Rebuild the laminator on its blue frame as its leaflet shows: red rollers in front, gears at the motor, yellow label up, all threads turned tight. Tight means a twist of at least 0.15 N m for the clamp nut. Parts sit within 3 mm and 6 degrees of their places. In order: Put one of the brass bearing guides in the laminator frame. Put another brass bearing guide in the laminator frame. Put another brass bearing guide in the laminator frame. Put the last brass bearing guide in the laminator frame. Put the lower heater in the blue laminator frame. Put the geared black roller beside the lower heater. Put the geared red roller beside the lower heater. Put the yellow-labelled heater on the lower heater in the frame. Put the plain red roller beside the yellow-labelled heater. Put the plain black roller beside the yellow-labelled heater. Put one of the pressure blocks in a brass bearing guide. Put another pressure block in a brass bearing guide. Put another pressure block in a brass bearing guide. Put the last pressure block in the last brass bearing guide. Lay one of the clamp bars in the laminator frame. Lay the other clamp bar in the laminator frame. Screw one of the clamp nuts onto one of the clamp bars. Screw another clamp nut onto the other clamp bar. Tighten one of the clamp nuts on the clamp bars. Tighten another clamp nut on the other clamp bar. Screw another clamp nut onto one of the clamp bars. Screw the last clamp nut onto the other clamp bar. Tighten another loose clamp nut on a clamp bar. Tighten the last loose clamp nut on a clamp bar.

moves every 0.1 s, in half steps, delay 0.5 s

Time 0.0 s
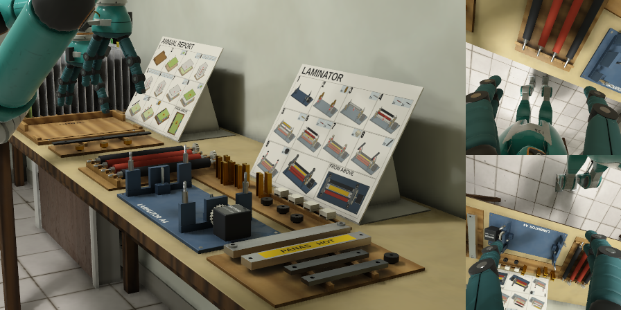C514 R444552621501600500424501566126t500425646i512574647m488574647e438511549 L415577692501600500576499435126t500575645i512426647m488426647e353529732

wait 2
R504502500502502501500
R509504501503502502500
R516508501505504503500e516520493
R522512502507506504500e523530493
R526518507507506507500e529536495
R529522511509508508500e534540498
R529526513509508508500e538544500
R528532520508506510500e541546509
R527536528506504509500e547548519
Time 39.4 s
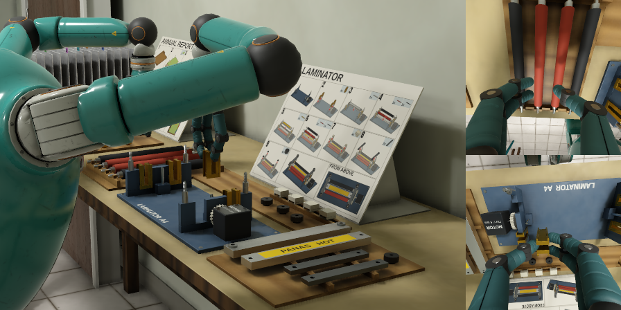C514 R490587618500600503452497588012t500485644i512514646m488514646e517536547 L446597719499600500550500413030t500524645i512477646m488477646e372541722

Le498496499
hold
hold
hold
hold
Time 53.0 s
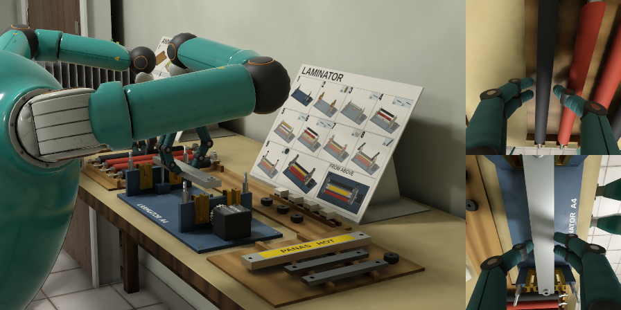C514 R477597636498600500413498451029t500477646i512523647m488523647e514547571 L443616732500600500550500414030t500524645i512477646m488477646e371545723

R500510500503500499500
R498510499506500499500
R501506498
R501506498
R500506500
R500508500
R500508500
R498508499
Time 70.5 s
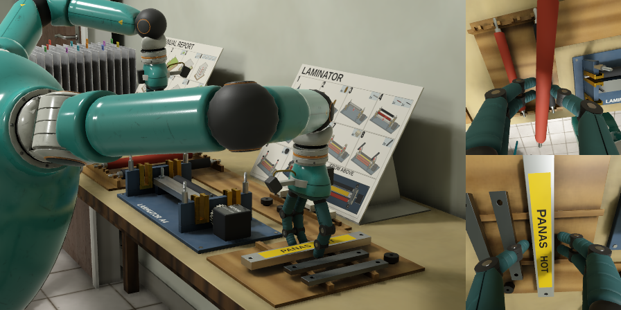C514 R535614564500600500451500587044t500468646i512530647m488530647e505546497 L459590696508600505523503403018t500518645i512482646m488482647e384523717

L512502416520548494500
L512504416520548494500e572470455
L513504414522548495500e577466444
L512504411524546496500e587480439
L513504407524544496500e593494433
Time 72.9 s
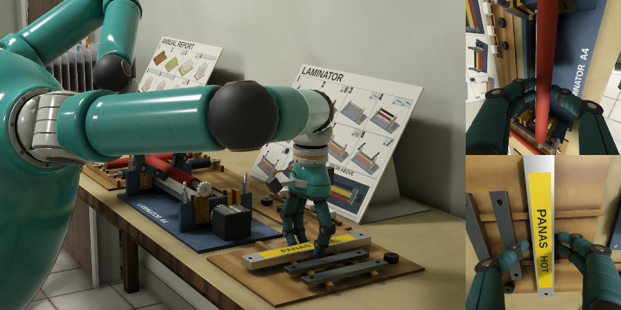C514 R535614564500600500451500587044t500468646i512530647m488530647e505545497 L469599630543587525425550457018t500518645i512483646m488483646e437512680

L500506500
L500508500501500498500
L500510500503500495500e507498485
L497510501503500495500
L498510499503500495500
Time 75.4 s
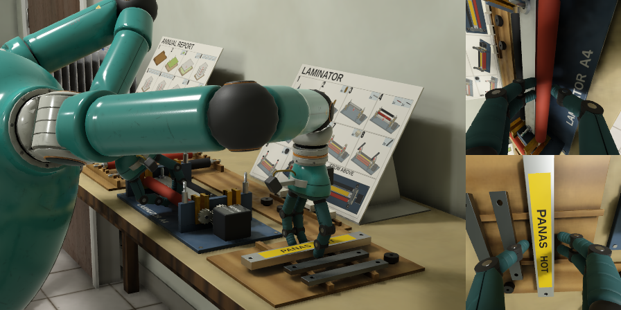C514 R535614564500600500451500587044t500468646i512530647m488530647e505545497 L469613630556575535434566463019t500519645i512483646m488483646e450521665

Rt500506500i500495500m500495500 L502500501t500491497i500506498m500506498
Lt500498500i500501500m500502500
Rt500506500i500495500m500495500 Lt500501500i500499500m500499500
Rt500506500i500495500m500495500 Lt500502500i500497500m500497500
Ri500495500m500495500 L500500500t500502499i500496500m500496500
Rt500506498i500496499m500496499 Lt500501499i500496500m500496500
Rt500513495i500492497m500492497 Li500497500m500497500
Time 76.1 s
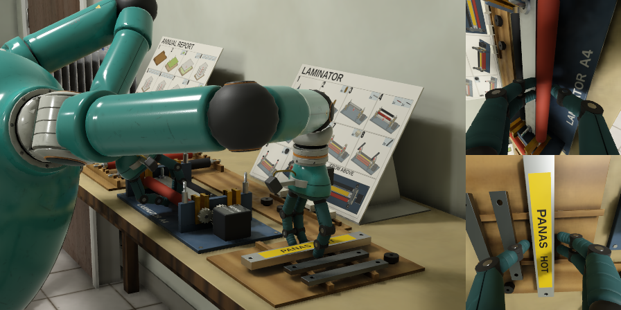C514 R535614564500600500451500587040t500471646i512528647m488528647e505546497 L469612630555576535434565463019t500519645i512483646m488483646e450521665

Rt500515494i500490496m500490496
R500494500t500513495i500492497m500491497 L498496499t500499499
R500480500t500514495i500490497m500490497 L493484496
R500466500i500489497m500489497 L489474495
R500462500t500514495i500488497m500488497 L488472497
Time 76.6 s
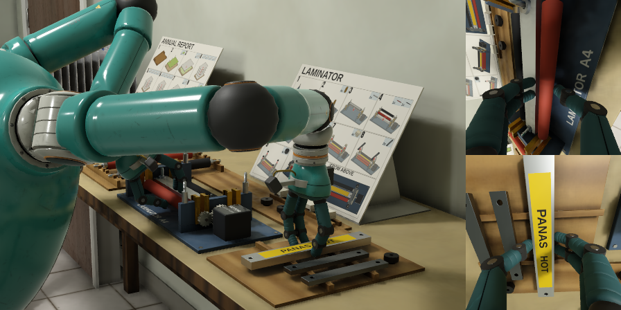C514 R535614564500600500451500587030t500476646i512524647m488523647e505545497 L469612630555576535434565463028t500524646i512479646m488479647e450521665

R499466502 L488476500498498499500i500499500m500499500
R501470503 L491478499t500501501
R502472501 L490478501m500499500
R500470500 L489480495499500502500e470440472
R500470500 L488480497e437384419
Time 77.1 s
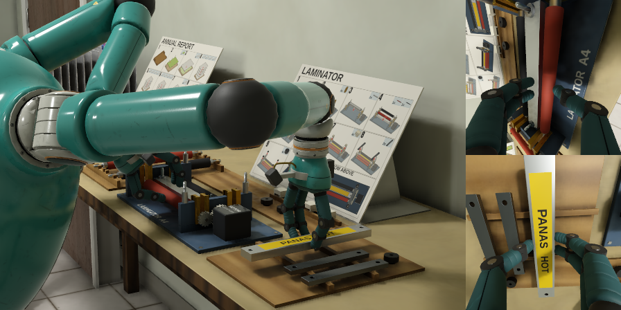C514 R535610564500600500451500587029t500477645i512523646m488523646e505545496 L468609629555576535434565463028t500524645i512478646m488478646e448518665

R494460506500506500500 L501472522494492501500e410376433
R480436525500518500500t500513496i500490497m500489497 L522462575481478500500e401422547
R462428550500530500500 L528464614470468503500e408482650
R447444571498542499500 L511482622465464504500e413530683
R436470580498548499500 L489496609466462505500e414552663
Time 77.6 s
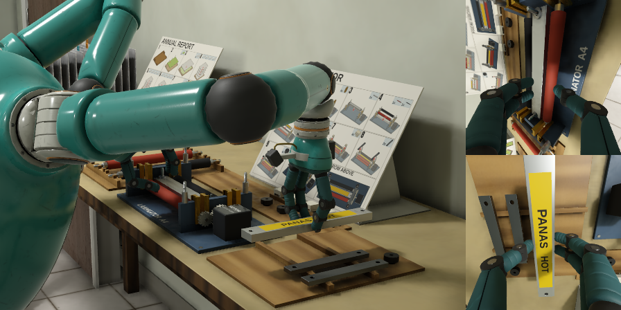C514 R535601565500600500451500587029t500477645i512523646m488523646e504542496 L465602629555576534434565462030t500525646i512477646m488477647e440502658

R433490581500550500500 L470502594469458504500e406536614
R436498578502552501500 L460504584471456505500e402522578
R437502576502552501500t500512496m500490497 L451504576470456507500e400526563
R437502576500552500500 L450506573471456508500e402552571
R439502575500552500500 L462506577473454509500e411578572
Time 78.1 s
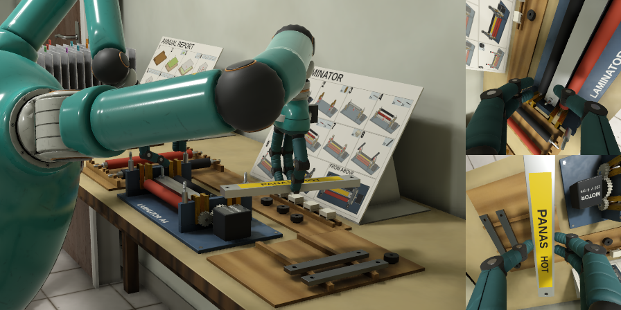C514 R525588576501600500475500597029t500477645i512523646m488523646e508540502 L468596652545585528446551433030t500525646i512477646m488477647e419496681

R439504575502552501500 L475506586477452511500e423586563
R439504575503552499500 L484506591478452512500e437578546
R439502575501552498500 L489506594478452512500e451566531
R437502579502552501500 L488506599480452513500e461550521
R435502579502552501500 L489506601482454515500
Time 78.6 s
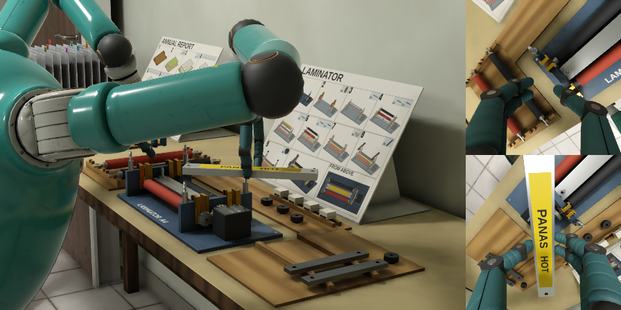C514 R506588600501600500527500596029t500477645i512523646m488523646e516539527 L455598676528594517481523404030t500525646i512477646m488477647e388511710

R433504581503550499500e482484597 L489506601486456515500
R438510577503544499500e477490594 L491510595489460514500
R451522561502536501500e480500575 L492514577491468511500
R465532542502526501500e487506548 L494522555495476509500
R483532520 L498524527500486504500
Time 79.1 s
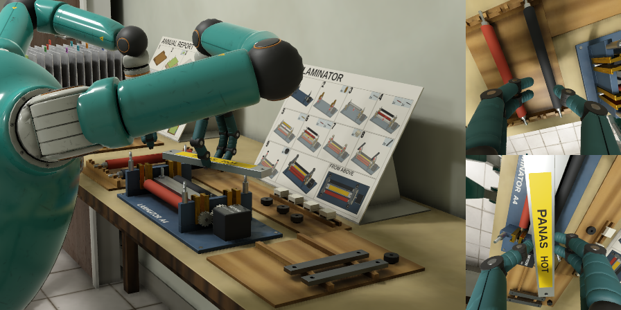C514 R491589619501600500565499576029t500477645i512523646m488523646e517537547 L451599699512599507521505402030t500525646i512477646m488477647e376526718

R495524504500504500500 L500522507
hold
R500502500 L499504497500500500500
L498500499
L500500500
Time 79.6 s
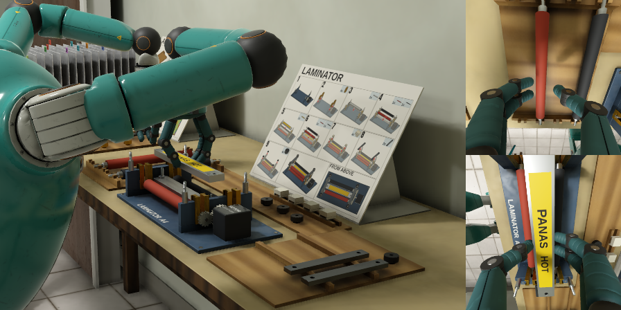C514 R477596636501600501587499550029t500477645i512523646m488523646e512536570 L448604720500600500550500413030t500525646i512477646m488477647e376530719

hold
hold
hold
R500500500
R499504502
R497508501499500502500
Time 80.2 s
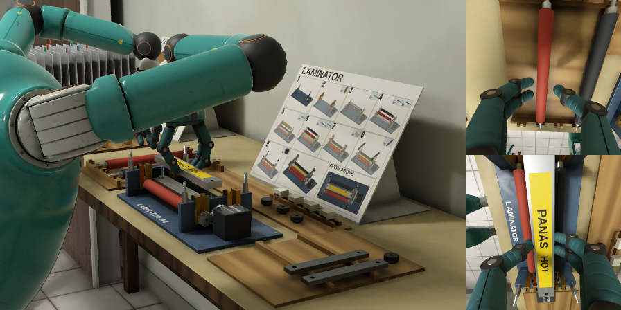C514 R477598636501600500587499549029t500477645i512523646m488523646e512537570 L449606720500600500550500413030t500525646i512477646m488477647e376530719

R497508501
R499508502499500502500
R499508502
R499508502
R500506500
R500506500
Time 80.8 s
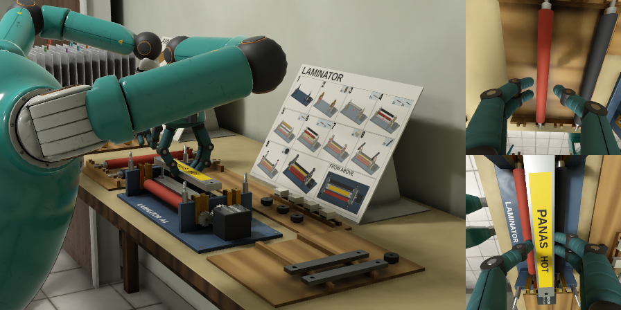C514 R477599636500600500587500549029t500477645i512523646m488523646e513539571 L449606720500600500550500413030t500525646i512477646m488477647e376530719

R500508500
R500510500
R500510500
R498508499
R498508499
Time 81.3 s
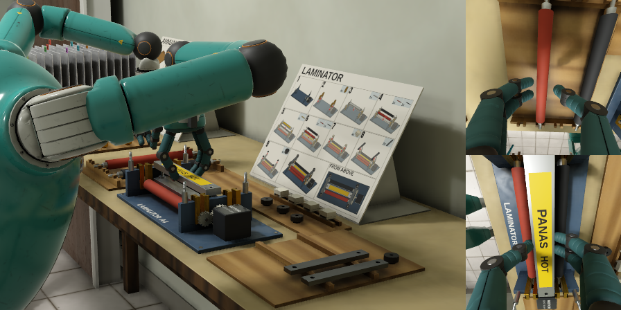C514 R477602636500600500587500549029t500477645i512523646m488523646e513540571 L449606720500600500550500413030t500525646i512477646m488477647e376530719

R500510500
R500510500
R500510500
R500508500
R500498500
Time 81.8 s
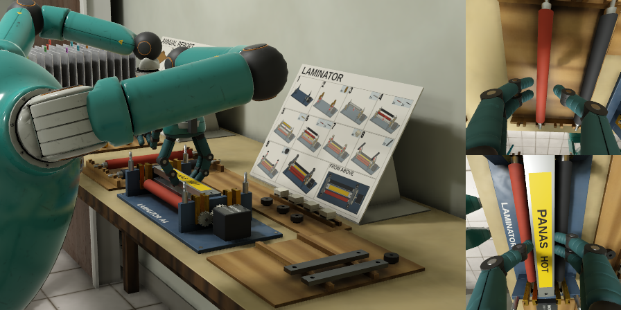C514 R477605636500600500587500549029t500477645i512523646m488523646e513542571 L449606720500600500550500413030t500525646i512477646m488477647e376530719

hold
hold
hold
hold
hold
L499514502
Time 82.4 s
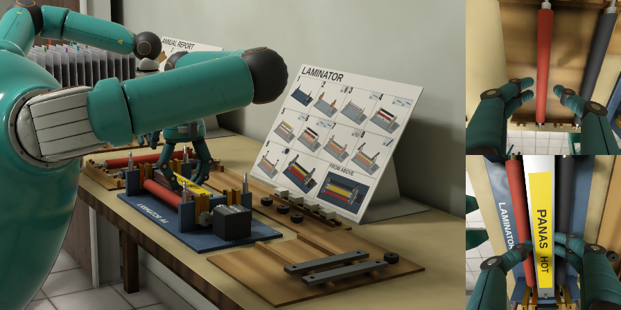C514 R477606636500600500587500549029t500477645i512523646m488523646e513543571 L449606720500600500550500413030t500525646i512477646m488477647e376530719

L499528502
L499538502
L501538503
L500532500
L500520500
L500510500
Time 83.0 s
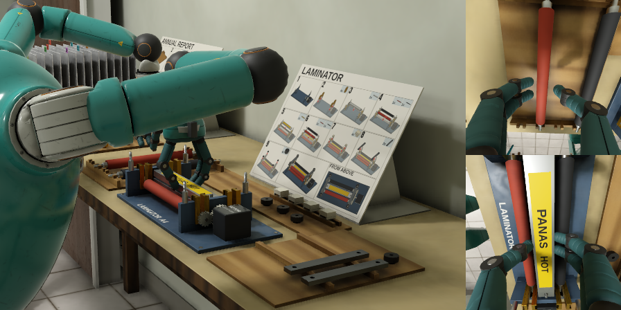C514 R477606636500600500587500549029t500477645i512523646m488523646e513543571 L448608720500600500550500413030t500525646i512477646m488477647e376530719

hold
hold
hold
R500500500t500507498i500495499m500495499 Lt500495500i500504500m500505500
Rt500501500i500499500m500499500
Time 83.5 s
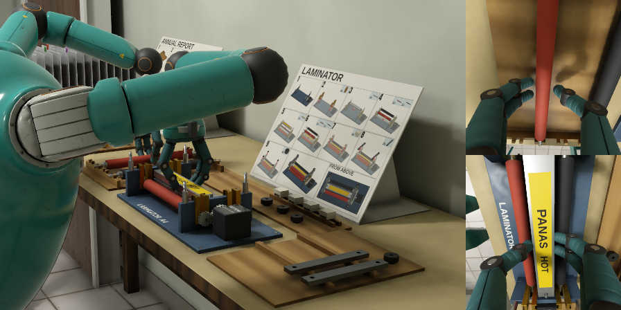C514 R477606636500600500587500549029t500477645i512523646m488523646e513543571 L449616721500600500550500413030t500525646i512477646m488477647e378532720

Rt500499500i500502500m500502500 Lt500495500i500504500m500505500
Rt500497500i500503500m500503500 Lt500495500i500504500m500505500
Rt500496500i500504500m500504500 Lt500499500i500501500m500501500
Lt500492497i500505498m500506498
Rt500497500 Lt500486493i500510496m500511495
Lt500484493i500511496m500513495
R500492500m500501500 L500490500t500485494i500511496
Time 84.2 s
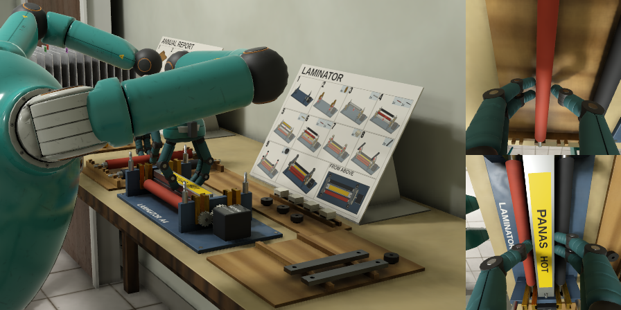C514 R477606636500600500587500549031t500475646i512524647m488524647e513543571 L448616721500600500550500413022t500520646i512480646m488481647e378532720

R500478500 L500474500t500485494i500512496m500513495
R511462497500492500500 L501452498
R534452495498478499500 L501426494
R555458491500466500500 L506414475502508497500
R570478489500456500500 L511420448504526493500e489476491
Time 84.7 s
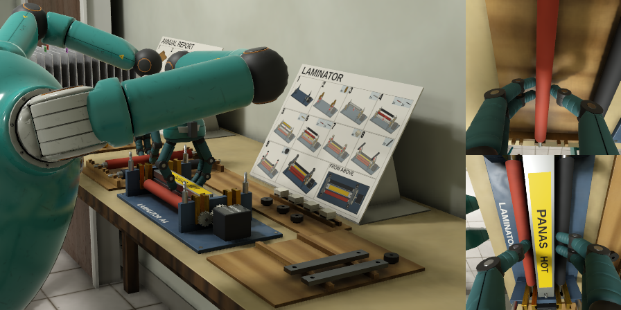C514 R477606636500600500587500549039t500471646i512528647m488528647e513543571 L448616721500600500550500413018t500518645i512482646m488482646e378532720

R576492488499452502500 L515440422508540491500e498476492
R573496489500450500500 L518462406511546490500e509480494
R570498489500450500500 L519482401512548488500e520482494
R567500490500450500500 L519492401514550490500e530480493
R566498492501450498500 L519498404514550490500e539478491
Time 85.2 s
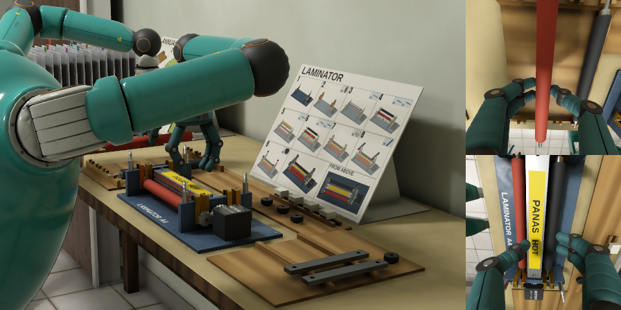C514 R484597635500600500579500562040t500471646i512528647m488528647e514539567 L449601718501600501548500412018t500518645i512482646m488482646e375530719

R565498491501448498500 L518500406515548491500e547476489
R565496491500448500500 L519498408517548492500e557472484
R566498489500450500500 L518498410519548493500e566468477
R567500490501450498500 L518500410519548493500e573466470
R569498491501450498500 L519498408520548494500e581464461
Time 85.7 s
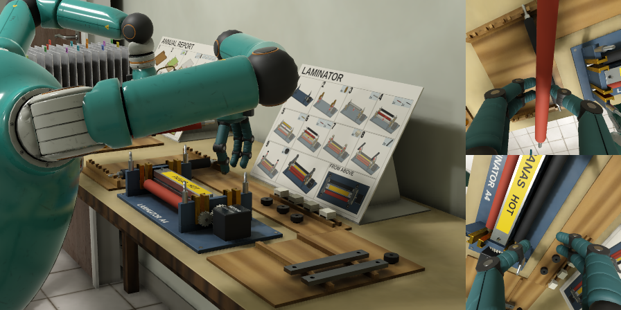C514 R505596632499600500539501592040t500471646i512528647m488528647e517542558 L455592691514599509503509400018t500518645i512482646m488482646e381523717

R573500489498450499500 L518498406522548495500
R576502488498450499500 L520500402523546493500e600480444
R570514489501452498500 L520500399525546494500e606482431
R555534491501460498500 L521500398525544497500e603478413
R534542495501474498500 L519508408523538498500e588480406
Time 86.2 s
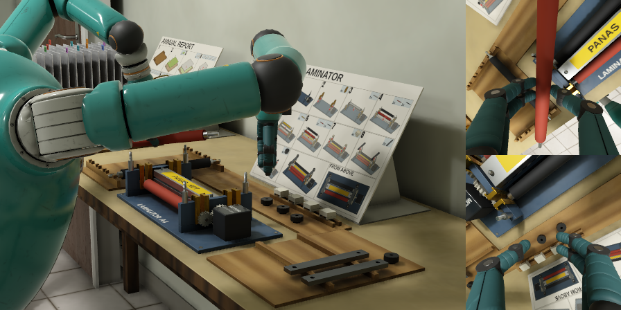C514 R521595629500600500497500600040t500471646i512528647m488528647e518544555 L460592669526595516464525410018t500518645i512482646m488482646e395516712

R515536498501488498500 L514524428517528499500e574496419
R503522499 L508532456510518499500e554508444
L505532480504508500500
R499502502 L500520496
L498508499
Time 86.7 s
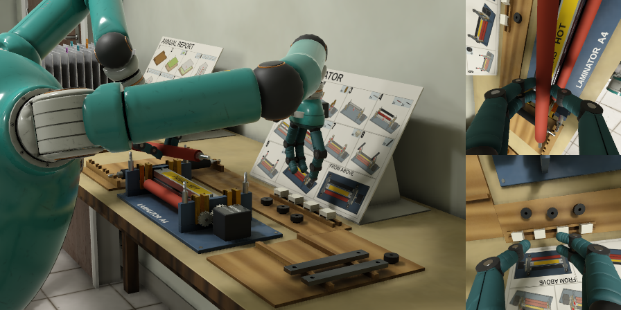C514 R540599626499600500455500589040t500471646i512528647m488528647e518547555 L466592642539589523432545442018t500518645i512482646m488482646e423509693

L497500501498500499500
L500500500
hold
L500498500
hold
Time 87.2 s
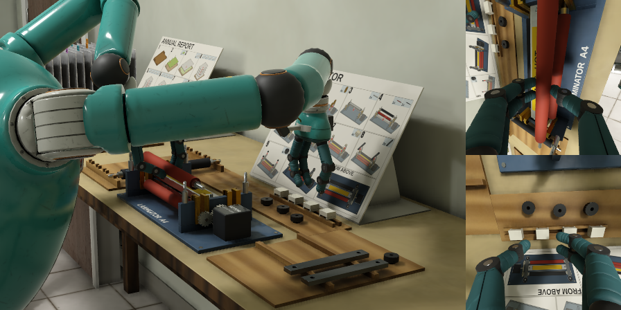C514 R542604626500600500450500587040t500471646i512528647m488528647e519550555 L468599631543587525425550457018t500518645i512482646m488482646e436510680

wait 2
L500500500500502500500
L500504500
L499508502498502499500
L499508502
L500506500
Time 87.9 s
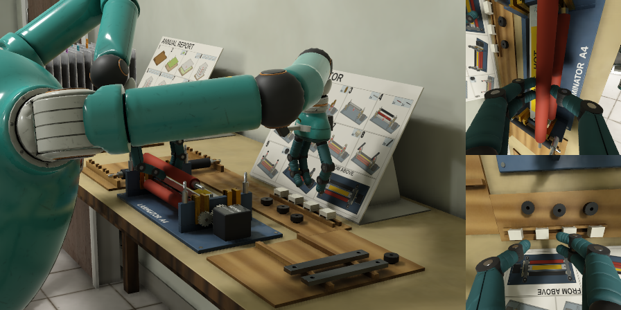C514 R542604626500600500450500587040t500471646i512528647m488528647e519550555 L468599631543587525425550457018t500518645i512482646m488482646e436510680

L500506500
L500508500
L500510500
L500510500
L500510500
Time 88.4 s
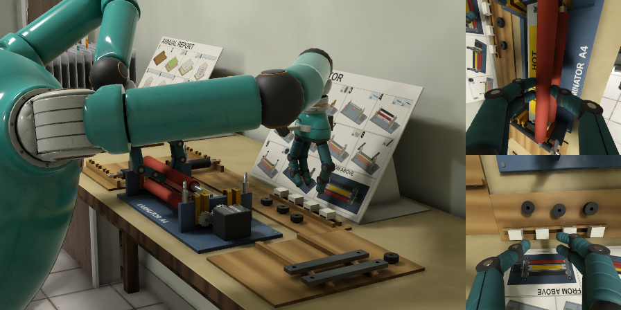C514 R542604626500600500450500587040t500471646i512528647m488528647e519550555 L468601631544587523425550457018t500518645i512482646m488482646e436511681

L498510499
L498510499
L498510499
L500510500
L500510500
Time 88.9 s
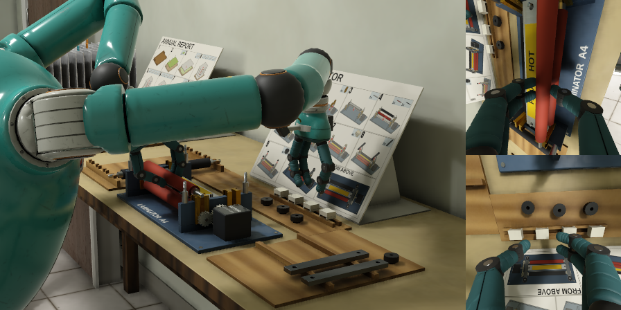C514 R542604626500600500450500587040t500471646i512528647m488528647e519550555 L468604631544587523425550457018t500518645i512482646m488482646e438514681

L498510499
L498510499
L500498500
hold
hold
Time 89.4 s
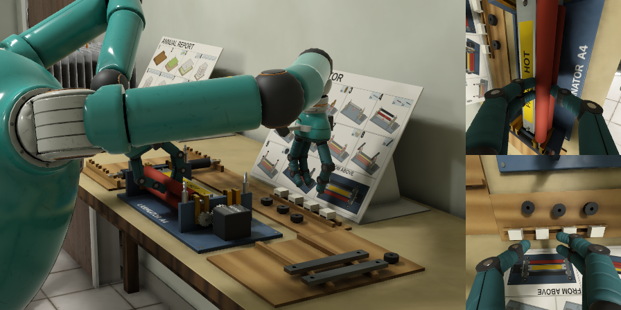C514 R542604626500600500450500587040t500471646i512528647m488528647e519550555 L468607631544587523424550457018t500518645i512482646m488482646e440516680

hold
hold
hold
L500500500t500487495i500511496m500511496
Lt500494498i500505499m500505499
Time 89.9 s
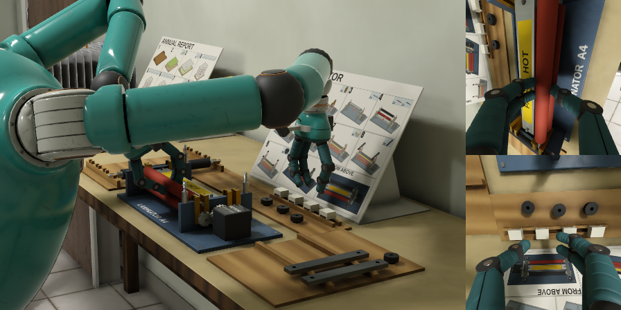C514 R542604626500600500450500587040t500471646i512528647m488528647e519550555 L468607631544587523424550457018t500518645i512482646m488482646e440516680

Lt500501500i500499500m500499500
Lt500502500i500498500m500498500
Lt500502500i500497500m500497500
Lt500502500i500496500m500497500
Li500498500
Li500499500
Lt500502500i500499500m500499500
L497488498m500498500
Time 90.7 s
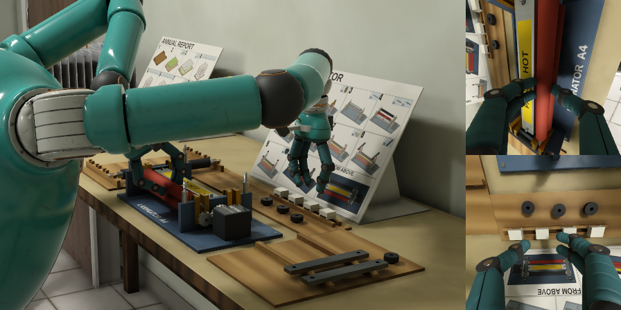C514 R542604626500600500450500587040t500471646i512528647m488528647e519550555 L468607631544587523424550457022t500520645i512481646m488481646e440516680

L490472496t500502500i500498500
L482452506496492500500
L477438521490484501500
L481448549482472503500
L488472573476460504500e415500588
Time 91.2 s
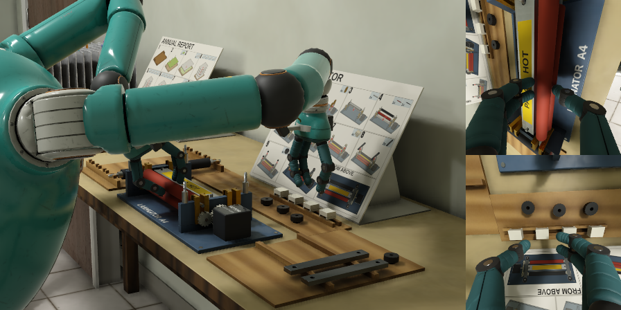C514 R542604626500600500450500587040t500471646i512528647m488528647e519550555 L468606631544587523424550457028t500523645i512478646m488478646e440516680

L493490583474454505500e414516586
L496498582474452505500e419526574
L497502578475452506500e424528561
L499502574477452507500
L498502572479452508500
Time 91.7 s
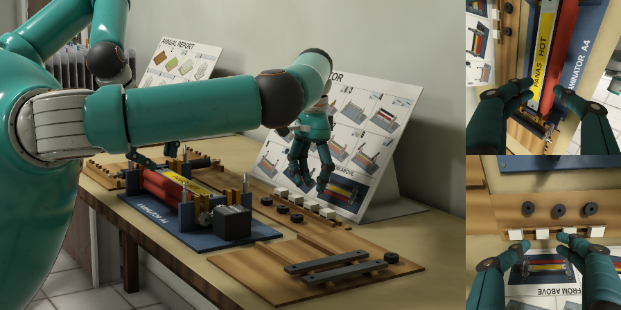C514 R542604626500600501450500587040t500471646i512528647m488528647e519550555 L464594638540589521432544441030t500524645i512477646m488477646e429510689

L498502572480452509500
L498504572482450510500
L500502573482450510500
L499502574485450509500e464512513
L498504576486450510500
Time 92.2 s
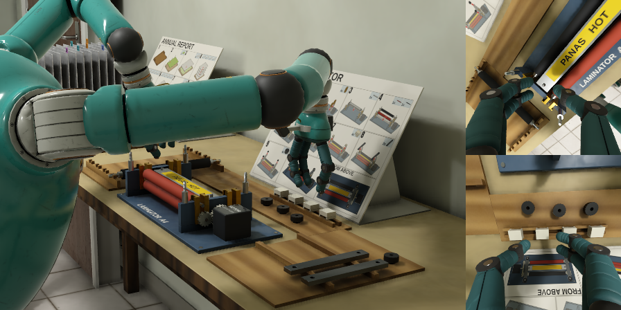C514 R542604626500600500450500587040t500471646i512528647m488528647e519550555 L462594662525596513469521407030t500524645i512476646m488477646e404518711

L498504579488450512500
L499510582489450514500
L501524571491456511500
L500542554494462510500
L499542532499476506500
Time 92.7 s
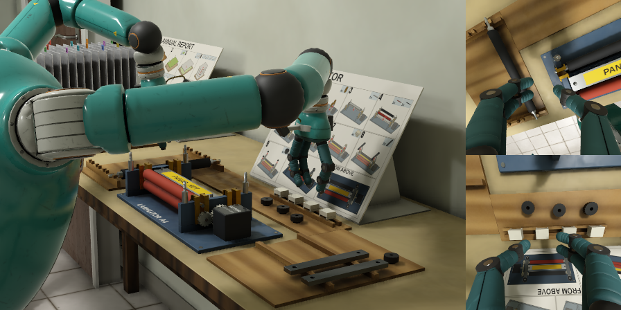C514 R542604626500600501450500587040t500471646i512528647m488528647e519550555 L461595680513599506510505401030t500524645i512476646m488477646e394523715

L500534512
L502520501500500500500
hold
L500500500
hold
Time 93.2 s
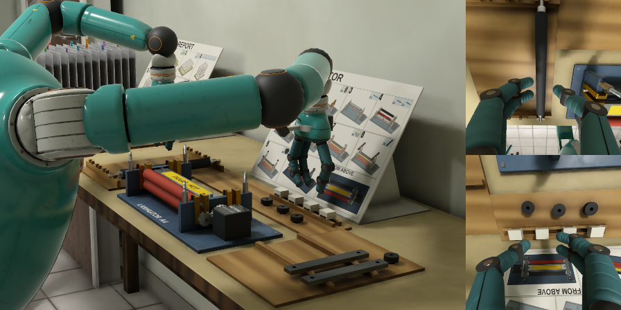C514 R542604626500600500450500587040t500471646i512528647m488528647e519550555 L461602698500600500549500413030t500524645i512476646m488477646e390527718

hold
L502514501
L502530501e507502500
L502540501
L502538501
L502532501
L502522501
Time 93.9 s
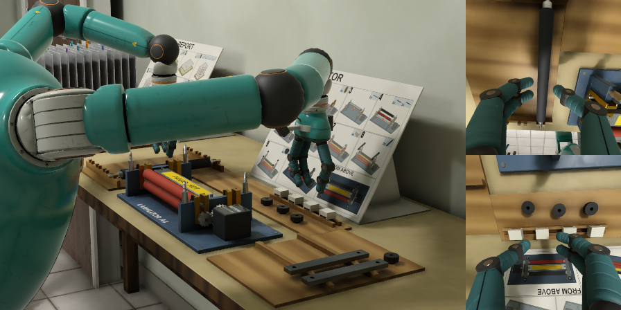C514 R542604626500600500450500587040t500471646i512528647m488528647e519550555 L461606698500600500550500413030t500524645i512476646m488477646e391530719

L500510500
hold
hold
hold
R499514497t500503499i500499500m500499500 Lt500495500i500504500m500504500
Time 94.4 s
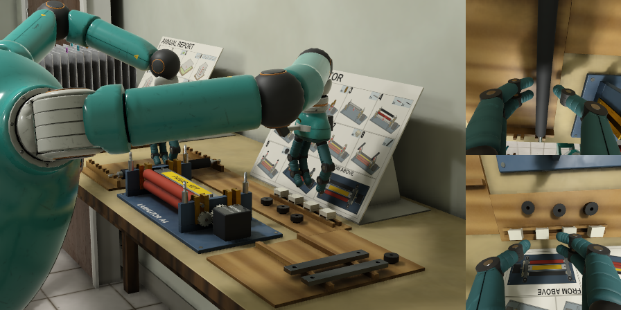C514 R542604626500600500450500587040t500471646i512528647m488528647e519550555 L461614699500600500550500413030t500524645i512476646m488477646e394531719

R496528495500502500500t500507498i500495499m500495499
R496536495t500503500i500498500m500498500
R499536497t500507499i500495499m500494499 Lt500496500i500504500m500504500
R500532500t500501500i500499500m500499500 Li500504500
R499522502t500498500i500500501 Lt500501500m500501500
